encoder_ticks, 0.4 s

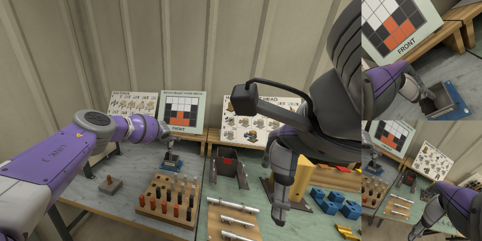R joints 151 29 -82 125 -93 97 -84, 409 -17 1103, 0 0 -100, 100 0 0, 96, tips 15 -12 123, 21 106 124, 4 106 125, -13 107 122. L joints -50 137 52 58 79 -36 50, 706 408 855, 4 7 -100, -94 -33 -6, 2, tips 15 -34 124, 16 -58 125, 6 -45 63, -10 -44 56. Torso joints 361. Base. Camera 188 46 1281, 82 46 -34, 49 -87 0
3766,2380,1116,3476,995,3156,1089,96,15,-12,123,21,106,124,4,106,125,-13,107,122,1484,3612,2636,2710,2945,1636,2618,2,15,-34,124,16,-58,125,6,-45,63,-10,-44,56,361,0,0,2048

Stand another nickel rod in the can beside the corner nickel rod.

3767,2380,1116,3476,995,3157,1089,96,15,-12,123,21,106,124,4,106,125,-13,107,122,1448,3630,2643,2659,2960,1668,2602,0,16,-41,122,17,-51,123,6,-45,63,-10,-44,56,361,0,0,2048
